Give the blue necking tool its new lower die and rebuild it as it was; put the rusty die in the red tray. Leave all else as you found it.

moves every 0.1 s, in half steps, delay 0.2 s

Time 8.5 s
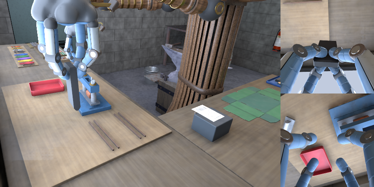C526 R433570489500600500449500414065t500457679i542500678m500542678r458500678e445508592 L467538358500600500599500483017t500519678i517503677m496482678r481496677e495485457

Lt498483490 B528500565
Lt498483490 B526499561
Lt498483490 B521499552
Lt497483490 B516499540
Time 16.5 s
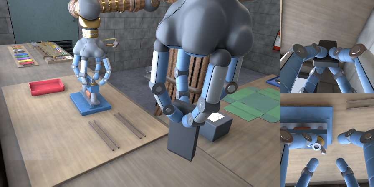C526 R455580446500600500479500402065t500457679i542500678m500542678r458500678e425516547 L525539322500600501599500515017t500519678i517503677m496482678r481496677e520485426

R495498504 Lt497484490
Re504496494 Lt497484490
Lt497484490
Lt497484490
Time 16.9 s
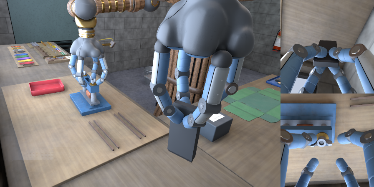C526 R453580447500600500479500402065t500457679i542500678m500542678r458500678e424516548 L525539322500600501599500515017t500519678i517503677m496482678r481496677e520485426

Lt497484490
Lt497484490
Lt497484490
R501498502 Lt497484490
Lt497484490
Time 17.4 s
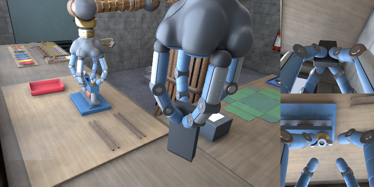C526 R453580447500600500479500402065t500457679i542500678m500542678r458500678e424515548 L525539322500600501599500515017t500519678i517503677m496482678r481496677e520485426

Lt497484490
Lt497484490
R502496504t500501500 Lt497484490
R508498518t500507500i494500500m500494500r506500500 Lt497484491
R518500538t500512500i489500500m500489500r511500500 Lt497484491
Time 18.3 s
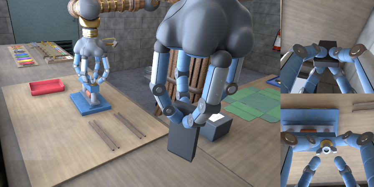C526 R455581452500600500479500402043t500469679i532500679m500532679r468500679e422516552 L525539322500600501599500515017t500519678i517503677m496482678r481496677e520484426

Rt500511500i488500500m500488500r512500500 Lt497484490
Rt500506500i494500500m500494500r506500500 Lt497484490
Rt500500499i494500500m500494500r506500500 Lt497484490
Rt500504498i496500498m500497498r503500498 Lt497484490
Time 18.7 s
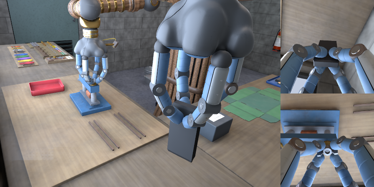C526 R455581452500600500479500402017t500482680i520500679m500519679r481500679e422516551 L525539322500600501599500515017t500519678i517503677m496482678r481496677e520485426

R501488502t500507496i492500495m500492495r507500495 Lt497484491
R502476504t500509496i491500494m500491494r508500495 Lt497484491
R506468508m500492495e500482496 Lt497484490
R515468513t500507497i493500496m500494497r506499497e499482498 Lt497484490
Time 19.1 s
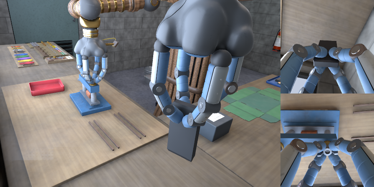C526 R455580452500600500479500402015t500483679i518500679m500517679r483500679e423516551 L525539322500600501599500515017t500519678i517503677m496482678r481496677e520485426

R532492523t500505498i495500497m501495498r504499498e499502503 Lt497484490
R553526535e499524507 Lt497484490
R564550543i494499497m501494497e501536506 Lt497484490
R566560547e502540508 Lt497484490
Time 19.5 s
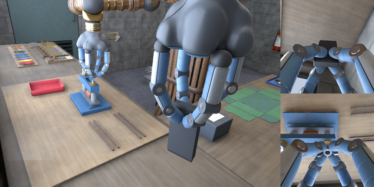C526 R461577455500600500479500402014t500484679i518500679m500518679r483501678e422515552 L525539322500600501599500515017t500519678i517503677m496482678r481496677e520485426

R565568545 Lt497484490
R561574542 Lt497484490
R554580537 Lt497484491
R545584532t500506497i493500497r505498498e511550504 Lt497484491
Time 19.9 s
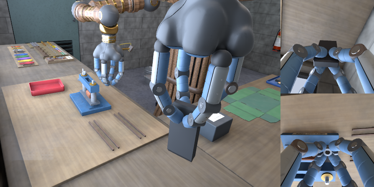C526 R473589463500600500479500402014t500484679i518500679m500517679r483501678e422522554 L525539322500600501599500515017t500519678i517503677m496482678r481496677e520485426

R533578524r504498498e511544504 Lt497484490
R517566514i493500496m500493496r505498497e511540504 Lt497484490
R508546507t500507496i492500496m500492496r506498497e508528503 Lt497484490
R502528504e503516503 Lt497484490
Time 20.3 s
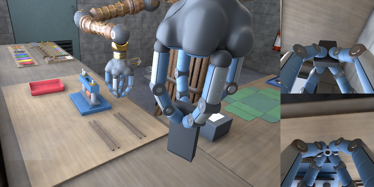C526 R483607469500600500479500402014t500484679i518500679m500517679r483501678e424533555 L525539322500600501599500515017t500519678i517503677m496482678r481496677e520485426

R500514504m501493496e503508501 Lt497484490
Rt500505497i494499497m501495497r504498498 Lt497484490
R501502502498500501500i493499497m501493497r505498498 Lt497484490
Rt500506497i492499496m501492496r506498497 Lt497484491
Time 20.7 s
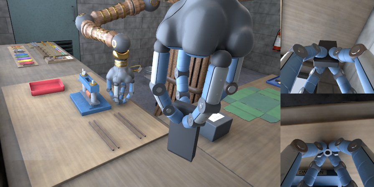C526 R484615470500600500479500402013t500485679i518501678m500518678r483501678e425537556 L525539322500600501599500515017t500519678i517503677m496482678r481496677e520484426

Rt500506497i493499496 Lt497484491
Rt500503499i497500499m500497499r503499499 Lt497484490
R499500503t500499500i501500500m500501500r499500500 Lt497484490
Ri501500500 Lt497484490
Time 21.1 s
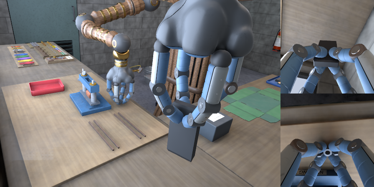C526 R484615470500600500479500402014t500484679i518500678m500518678r483501678e425537555 L525539322500600501599500515017t500519678i517503677m496482678r481496677e520485426

R500498504t500498500i502500500m500502500r498500500 Lt497484490
R500486504t500497500i503500500m500503500r497500500 Lt497484490
R502470504t500495500i504500500m500504500r496500500 Lt497484490
R501442502t500490500i509500500m500510500r490499500 Lt497484490
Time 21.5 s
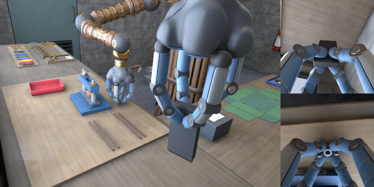C526 R484614470500600500479500402019t500482679i520500679m500520679r481501678e425537556 L525539322500600501599500515017t500519678i517503677m496482678r481496677e520485426

R502416504t500485500i514500500m500514500r486499500e491458491 Lt497484491
R489402501t500483500i518500500m500518500r482499500e487448495 Lt497484491
R471402498t500485500i516500500m500516500r484500500e487446500 Lt497484490
R448412493m500510500e484452509 Lt497484490
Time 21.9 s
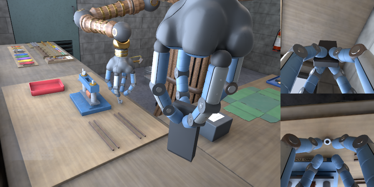C526 R483597469500600499479499402047t500467679i533500678m500533678r468500678e423528555 L525539322500600501599500515017t500519678i517503677m496482678r481496677e520485426

R429424489e484458514 Lt497484490
R416440486e484462518 Lt497484490
R407450485 Lt497484490
R403462485 Lt497484490
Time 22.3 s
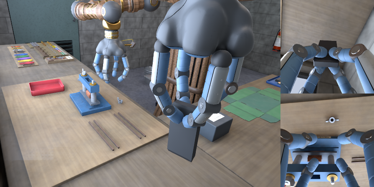C526 R469581467500600499479499402066t500457679i543500678m500543678r458500678e419518559 L525539322500600501599500515017t500519678i517503677m496482678r481496677e520485426

R402470483 Lt497484490
R402480483e494480507 Lt497484491
R405486484 Lt497484491
R429496489 Lt497484490
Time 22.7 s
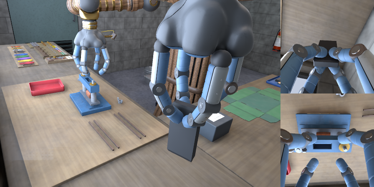C526 R450574463501600500479500402066t500457679i543500678m500543678r457500678e417515562 L525539322500600501599500515017t500519678i517503677m496482678r481496677e520485426

R458506495 Lt497484490
R480508500 Lt497484490
R492504502 Lt497484490
Lt497484490
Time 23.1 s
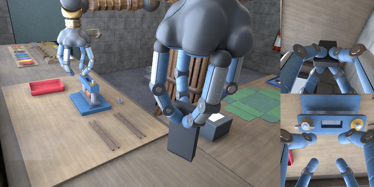C526 R435575460500600500479500402066t500457679i543500678m500543678r457500678e416513564 L525539322500600501599500515017t500519678i517503677m496482678r481496677e520485426

Lt497484490
Lt497484491
Lt497484491
Lt497484490
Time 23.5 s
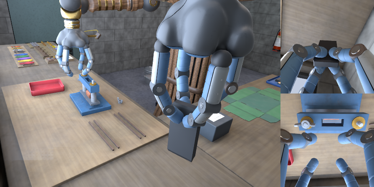C526 R435575460500600500479500402066t500457679i543500678m500543678r457500678e416513563 L525539322500600501599500515017t500519678i517503677m496482678r481496677e520485426

R500508504 Lt497484490
R502520504 Lt497484490
R502526504 Lt497484490
R502526504 Lt497484490
R506518504e505508491 Lt497484490
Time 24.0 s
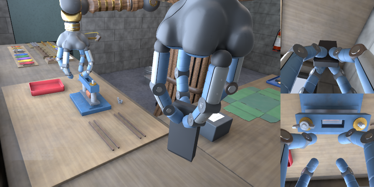C526 R435579460500600500479500402066t500457679i543500678m500543678r457500678e416516564 L525539322500600501599500515017t500519678i517503677m496482678r481496677e520485426

R516508506e504498489 Lt497484491
R521498508500500500500e503500492 Lt497484491
R525496511 Lt497484490
R527498521r500500501 Lt497484490
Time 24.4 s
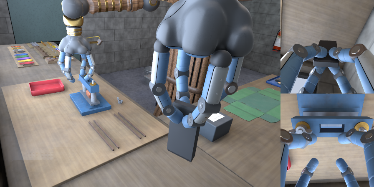C526 R437582461500600500479500402065t500459678i543500678m500543678r457500678e416516563 L525539322500600501599500515017t500519678i517503677m496482678r481496677e520485426

R528498533t500498501 Lt497484490
R514498544t500497501 Lt497484490
R494498553t500496502 Lt497484490
R471498546t500495502e487504539 Lt497484490
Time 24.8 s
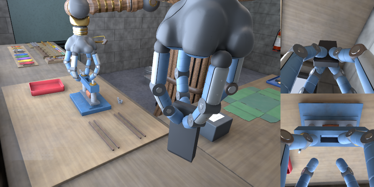C526 R442581466500600500479500402063t500460678i543500678m500543678r457500679e415517567 L525539322500600501599500515017t500519678i517503677m496482678r481496677e520485426

R451498527t500495501e491494524 Lt497484491
R448498497 Lt497484491
R456498472 Lt497484490
R480498456t500502500 Lt497484490
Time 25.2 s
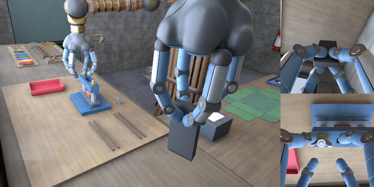C526 R434581471500600500479500402070t500453680i543500678m500543678r457500679e413517574 L525539322500600501599500515017t500519678i517503677m496482678r481496677e520485425

R506496451t500504499 Lt497484490
R533496463t500505499 Lt497484490
R550496484t500506499e514498467 Lt497484490
R552498512t500505499e504498489 Lt497484490
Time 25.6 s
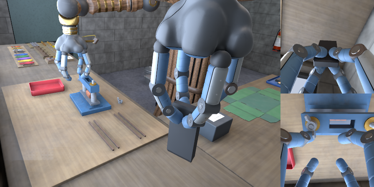C526 R434581461500600501479501402069t500454680i543500678m500543678r457500679e416517564 L525539322500600501599500515017t500519678i517503677m496482678r481496677e520485425

R545498536 Lt497484491
R522498552 Lt497484491
R494498558 Lt497484490
R468498545t500496501 Lt497484490
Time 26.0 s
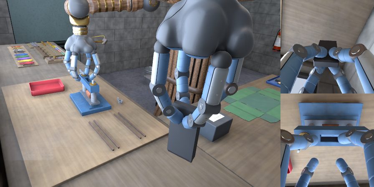C526 R442581466499600500479500402062t500461678i543500678m500543678r457500679e415517567 L525539322500600501599500515017t500519678i517503677m496482678r481496677e520485426

R449498523t500495501 Lt497484490
R447498496 Lt497484490
R455498470t500498500e508490474 Lt497484490
R482498456e515486451 Lt497484490
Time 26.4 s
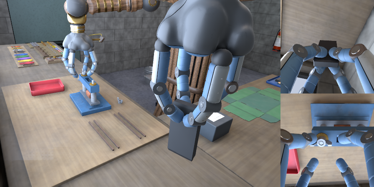C526 R434581471500600500479500402068t500455679i543500678m500543678r457500679e413518574 L525539322500600501599500515017t500519678i517503677m496482678r481496677e520485425

R509498452t500502499 Lt497484491
R536498464t500504499 Lt497484491
R552496485t500505499 Lt497484490
R552496513 Lt497484490
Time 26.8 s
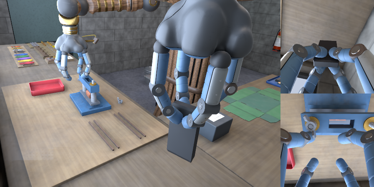C526 R434581461500600501479501402069t500454679i543500678m500543678r457500679e416516564 L525539322500600501599500515017t500519678i517503677m496482678r481496677e520485425

R543498540t500502500 Lt497484490
R519498555e487508534 Lt497484490
R491500557t500497501e484502542 Lt497484490
R465498543t500495501e487498534 Lt497484490
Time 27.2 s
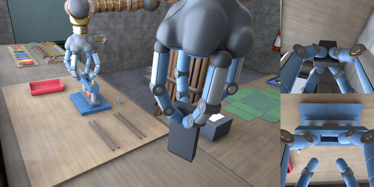C526 R442581467499600500479500402061t500462678i543500678m500543678r457500679e415517568 L525539322500600501599500515017t500519678i517503677m496482678r481496677e520485426

R448498522t500495501 Lt497484491
R448498493t500496501 Lt497484491
R458498466 Lt497484490
R485498454 Lt497484490
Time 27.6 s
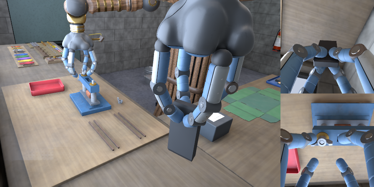C526 R434580471500600500479500402068t500455679i543500678m500543678r457500679e413517574 L525539322500600501599500515017t500519678i517503677m496482678r481496677e520485425

R513498452t500503500 Lt497484490
R538496467t500504499e518498457 Lt497484490
R552496489t500505499e512498473 Lt497484490
R551498516t500504499e502500495 Lt497484490
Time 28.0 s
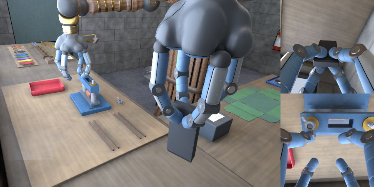C526 R434580461500600501479501402069t500455680i543500678m500543678r457500679e416516564 L525539322500600501599500515017t500519678i517503677m496482678r481496677e520485425

R541498541 Lt497484491
R516498554 Lt497484491
R488498556t500497501 Lt497484490
R464500541t500496501 Lt497484490
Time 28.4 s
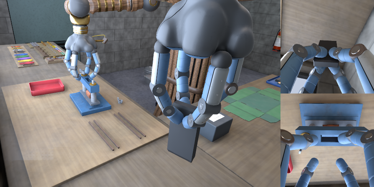C526 R442580467499600500479500402062t500461678i543500678m500543678r457500679e415516568 L525539322500600501599500515017t500519678i517503677m496482678r481496677e520485426

R447500518t500495501 Lt497484490
R447498491 Lt497484490
R462498465e510488465 Lt497484490
R489498452 Lt497484490
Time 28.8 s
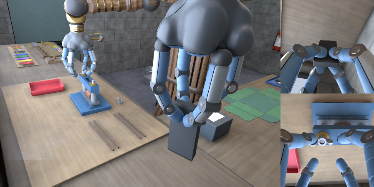C526 R434580472500600500479500402068t500456679i543500678m500543678r457500679e413517574 L525539322500600501599500515017t500519678i517503677m496482678r481496677e520485426

R515496451t500503499 Lt497484491
R539496469t500504499 Lt497484491
R553496491 Lt497484490
R551496521t500504499 Lt497484490
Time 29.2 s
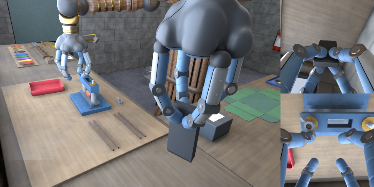C526 R433580461500600501479501402069t500454679i543500678m500543678r457500679e415515566 L525539322500600501599500515017t500519678i517503677m496482678r481496677e520485425

R538498544t500501500e492506521 Lt497484490
R513500551e487506534 Lt497484490
R492498545t500499500e488504532 Lt497484490
R480498533 Lt497484490
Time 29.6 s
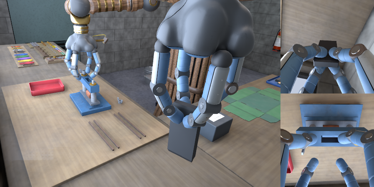C526 R442580467499600500479499402065t500458679i543500678m500543678r457500679e415516568 L525539322500600501599500515017t500519678i517503677m496482678r481496677e520484426

R474498521 Lt497484491
R479498512 Lt497484491
R485498505 Lt497484490r517515489
R493498503 Lt497484490
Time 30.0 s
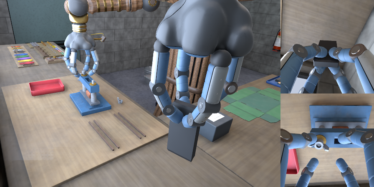C526 R438580472500600500479500402066t500457679i543500678m500543678r457500679e413517574 L525539322500600501599500515017t500519678i517503677m496482678r481496677e520485425

Lt497484490
Lt497484491
Lt497484491
Rr502500499 Lt497484491
R508500516t500506500i494500500m500494500r508500499 Lt497484490
R517502536t500511500i489500500m500489500r513500499 Lt497484490
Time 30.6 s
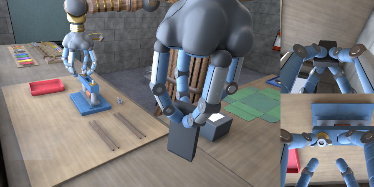C526 R437580472500600500479500402066t500457679i543500678m500543678r457500679e413517574 L525539322500600501599500515017t500519678i517503677m496482678r481496677e520485425

R514502535t500511500i489500500m500489500r511500500 Lt497484490r516515490
R506502517t500512500i489500500m500489500r511500500 Lt497484491
Rt500511500i488500500m500488500r511500500 Lt497484491
Rt500512500i488500500m500488500r512500500 Lt497484491
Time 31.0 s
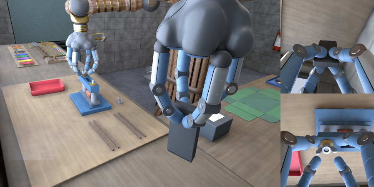C526 R439581477500600500479500402048t500467679i535500679m500534679r468500679e412518578 L525539322500600501599500515017t500519678i517503677m496482678r481496677e520485425

Rt500512500i488500500m500488500r512500500 Lt497484490
Rt500501499i498500499m500498499r502500499 Lt497484490
Rt500503498i494500497m500494497r506500497 Lt497484490
Rt500505496i492500495m500493495r507500495 Lt497484491
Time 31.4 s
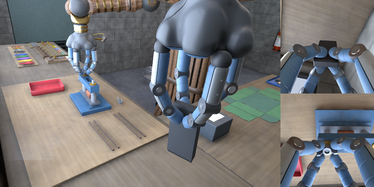C526 R439581477500600500479500402019t500481680i521500679m500520679r482500679e412518578 L525539322500600501599500515017t500519678i517503677m496482678r481496677e520485425

R500488504t500507497m500492496 Lt497484491
R500476504t500505498m500495498e499482494 Lt497484491
R497472512r504499498 Lt497484490
R493476528t500503499i495499498m501498499r503499499 Lt497484490
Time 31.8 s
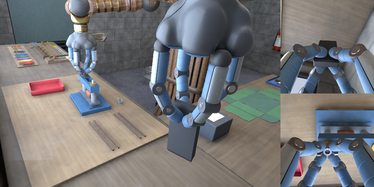C526 R439579477500600500479500402015t500482678i519501677m500517676r484501677e412516578 L525539322500600501599500515017t500519678i517503677m496482678r481496677e520485425

R484494551i494499498m501496499r504499499 Lt497484490
R472518572i496499498m501498499r503499499 Lt497484491
R469540580e491528572 Lt497484491
R471556577e496534572 Lt497484491
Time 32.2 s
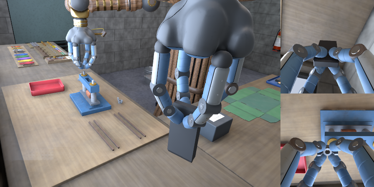C526 R436577484500600500479500402015t500482678i519500678m500517677r484500677e409517588 L525539322500600501599500515017t500519678i517503677m496482678r481496677e520485425

R477570565m500497498e501540564 Lt497484490
R481580555i495500497r504499498e505544550 Lt497484490
R489586538t500504498i494500497m500496498e509546533 Lt497484490
R495592522r505499497e511550515 Lt497484490
